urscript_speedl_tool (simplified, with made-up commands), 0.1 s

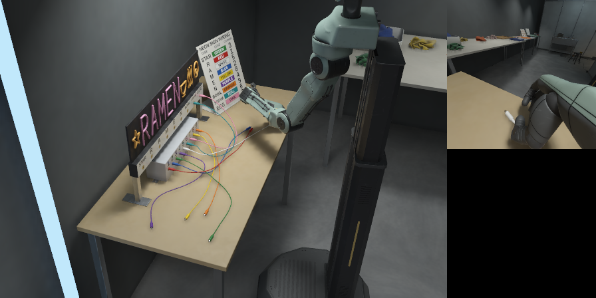R 271 1407 2232, 11 87 47, 98 -3 -19, 14, tips 22 33 129, 23 80 130, 8 52 90, -14 48 80. Base. Camera 2305, 0 59 81, 100 0 0

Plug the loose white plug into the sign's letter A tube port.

speedl(in_tool([-0.004, 0.007, 0.051, -0.02, -0.01, 0.06]), a=5)
rq_move(225)
set_thumb([0.000, 0.000, 0.000])
set_index([0.000, 0.000, 0.000])
set_middle([0.000, 0.000, 0.000])
set_ring([0.000, 0.000, 0.000])
set_base([0.000, 0.000, 0.00])
